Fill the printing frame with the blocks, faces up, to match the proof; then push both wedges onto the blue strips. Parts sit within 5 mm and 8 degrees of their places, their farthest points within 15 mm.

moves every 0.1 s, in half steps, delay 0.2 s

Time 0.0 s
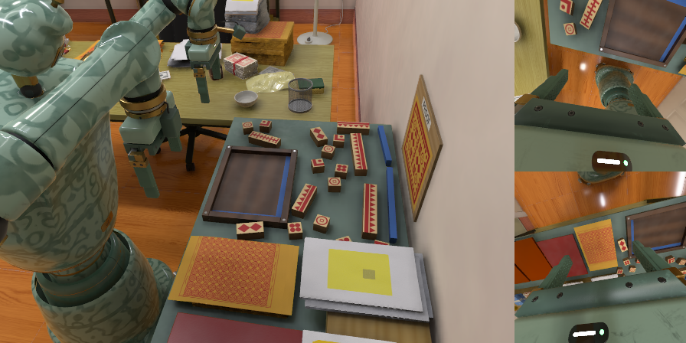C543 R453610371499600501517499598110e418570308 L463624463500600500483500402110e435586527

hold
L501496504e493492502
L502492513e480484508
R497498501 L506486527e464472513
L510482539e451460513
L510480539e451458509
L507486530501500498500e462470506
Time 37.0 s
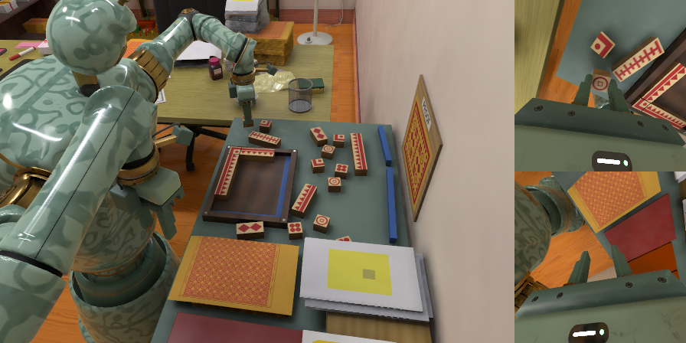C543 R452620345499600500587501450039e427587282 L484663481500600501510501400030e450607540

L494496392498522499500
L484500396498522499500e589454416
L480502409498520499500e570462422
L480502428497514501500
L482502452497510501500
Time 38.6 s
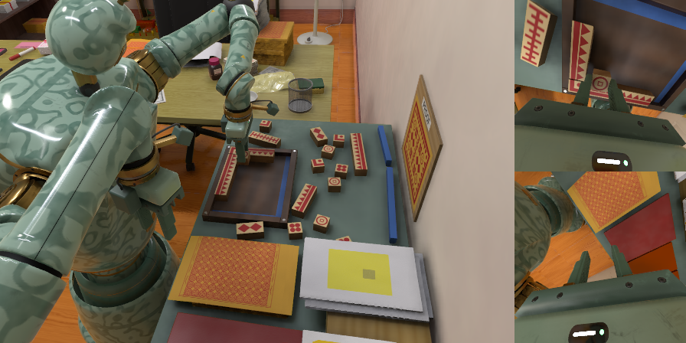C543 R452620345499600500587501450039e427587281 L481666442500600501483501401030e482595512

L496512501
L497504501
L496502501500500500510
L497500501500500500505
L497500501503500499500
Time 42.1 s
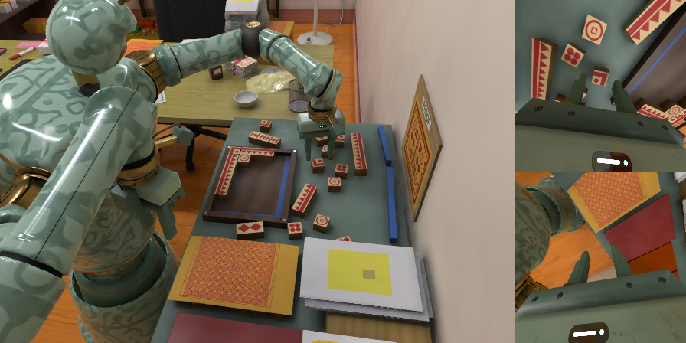C543 R452620345499600500587501450039e427587282 L531665440500600499400500493047e491609500

L496518505502498501500
L497534509501498503500
L497536508
L499528502
L498514499
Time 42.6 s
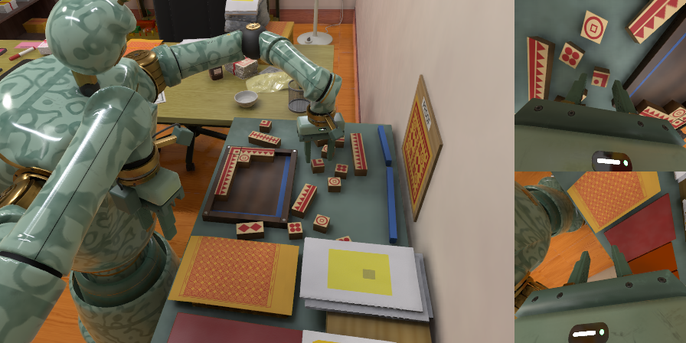C543 R452620345499600500587501450039e427587281 L531670441499600500400499492047e491612500

hold
hold
L498498499500500500460
L498500499500500500460
L498500499500500500460
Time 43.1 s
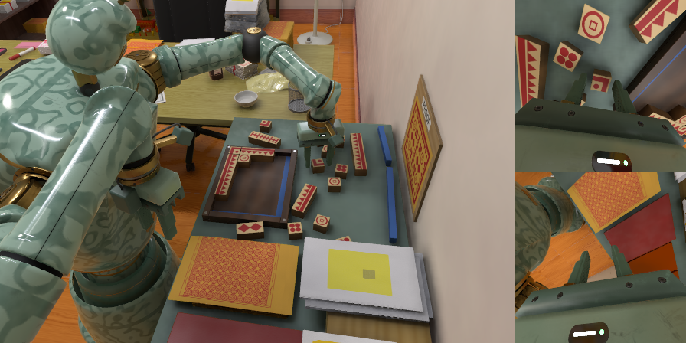C543 R452620345499600500587501450039e427587282 L531673441499600500400499492045e491613500

L500500500500500500490
L500500500500500500490
L499500502500500500490
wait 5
L498488499
L494476498
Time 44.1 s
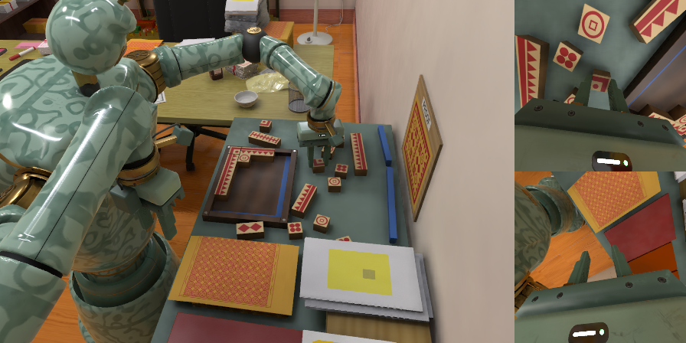C543 R452620345499600500587501450039e427587282 L531673441499600500400499492030e491613500

L475464487500502500500
L449462476500506500500
L422466463500508500500
L400474452499510502500
L388484445499512502500
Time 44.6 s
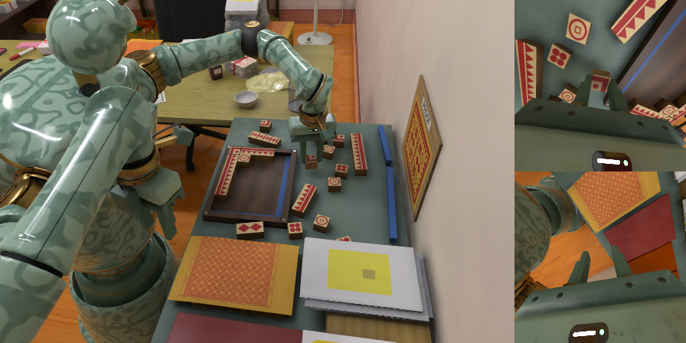C543 R452620345499600500587501450039e427587282 L521665436500600500400500496030e490608501

L384488444499514502500
L385490447501512503500
L385492447501512503500
L384494444499514502500
L386496445499514502500
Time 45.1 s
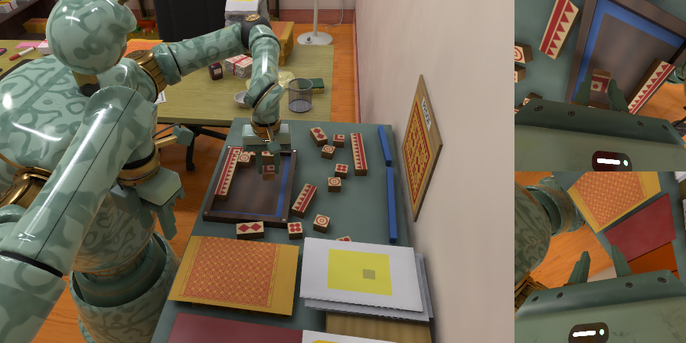C543 R452620345499600500587501450039e427587282 L492661421500600500400500507030e493601492

L402498452499510502500
L422502463499508502500
L446502473499506502500
L464502482
L482500492
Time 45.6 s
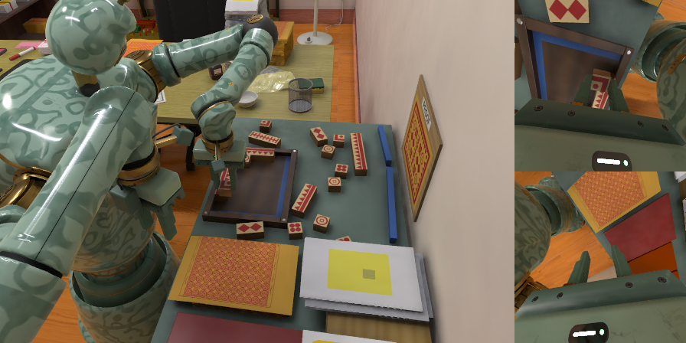C543 R452620345499600500587501450039e427587282 L469661409500600500401500516030e495596475

L494500498500502500500
hold
hold
L500514494498500499500e504520495
L500530487e506532487
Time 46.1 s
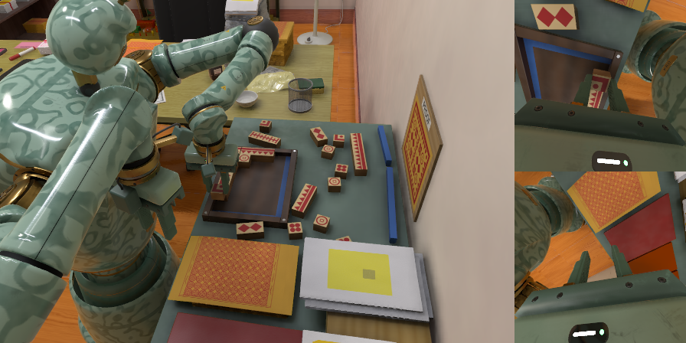C543 R452620345499600500587501450039e427587282 L467661408500600500401500517030e496596473

L499536489e506532487
L499532496e504526493
L499522504e504518501
L496512507e503510505
L496504507
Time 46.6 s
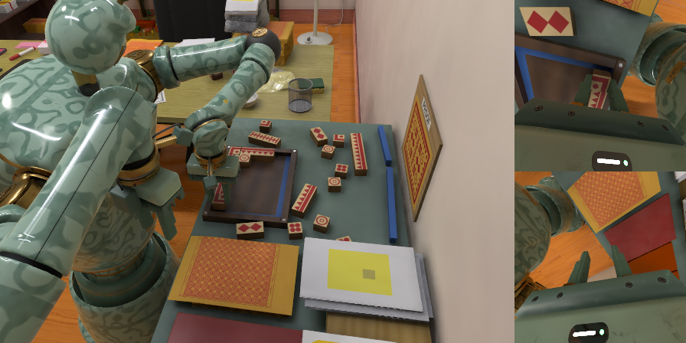C543 R452620345499600500587501450039e426587282 L467669406500600500401500517030e497603471

L496500505500500500510
L497500503500500500509
L499500502
hold
hold
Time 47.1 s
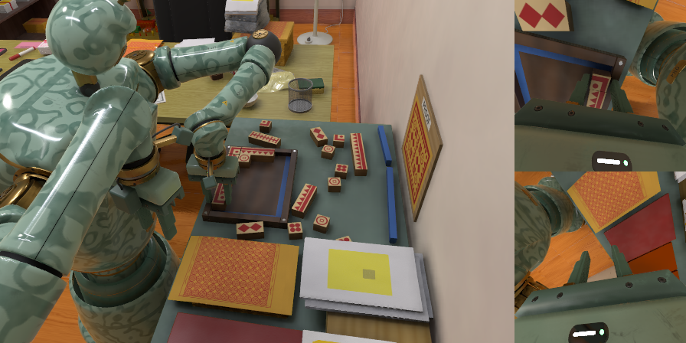C543 R452620345499600500587501450039e427587282 L467670408500600499401500517039e497604472

hold
L498488499
L503476499
L520472490501498498500
L541476478501494498508
L566482465500490500500
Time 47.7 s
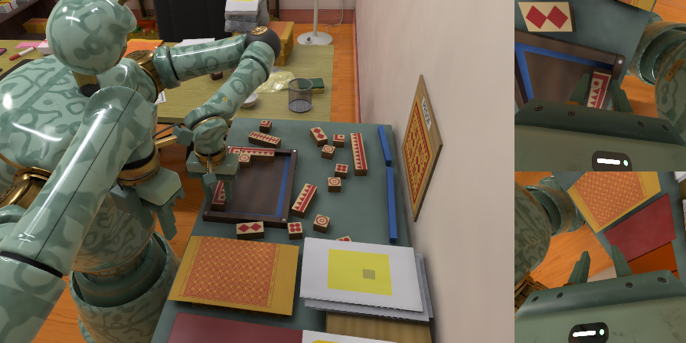C543 R452620345499600500587501450039e427587282 L468666407500600499401500516039e497601472

L587486455500488500500
L595490450500486500500
L598492448499484497500
L598498448499486497500e502522463
L597502450499486497500
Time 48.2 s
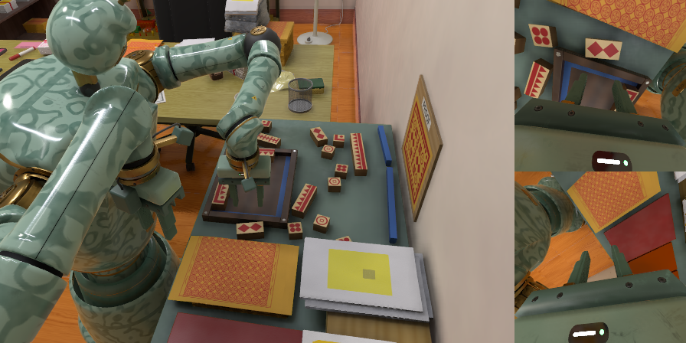C543 R452620345499600500587501450039e427587282 L490663395500600500400500505047e497601467

L584506457499488497500
L566508465499490497500
L546508475499494497500
L528506484499496497500
L513502492
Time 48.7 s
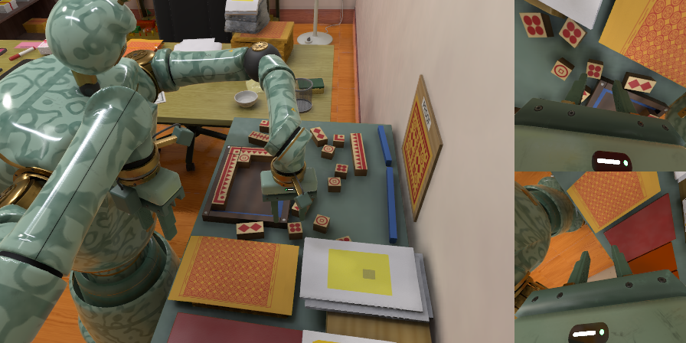C543 R452620345499600500587501450039e427587282 L510665386500600500400500495047e496606456

hold
hold
hold
L497518503
L496534507
